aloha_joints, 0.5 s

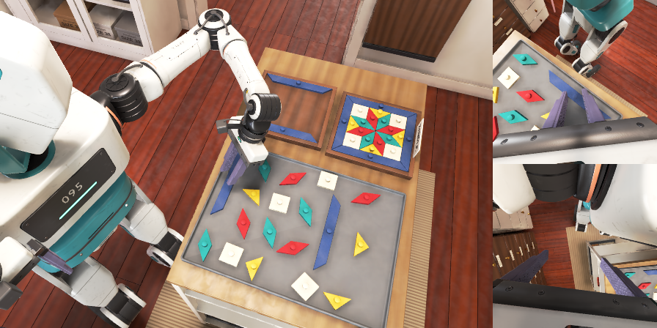R joints 123 50 -69 135 -41 104 -85, 213 -181 226, 0 0 -100, 0 100 0, 128. L joints 95 87 -91 122 -66 91 -84, 293 308 55, -19 -32 -93, -86 50 0, 36. Torso joints 313. Base. Camera 599 -67 936, -28 42 -86, 83 56 1
[1.654, 1.513, -1.596, 2.136, -1.154, 1.582, -1.460, 0.28, 2.143, 0.881, -1.212, 2.356, -0.721, 1.815, -1.485, 1.00, 0.313, 0.000, 0.000, 0.000]

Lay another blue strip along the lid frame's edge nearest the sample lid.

[1.626, 1.517, -1.611, 2.136, -1.178, 1.546, -1.478, 0.28, 2.142, 0.881, -1.212, 2.356, -0.721, 1.815, -1.485, 1.00, 0.313, 0.000, 0.000, 0.000]
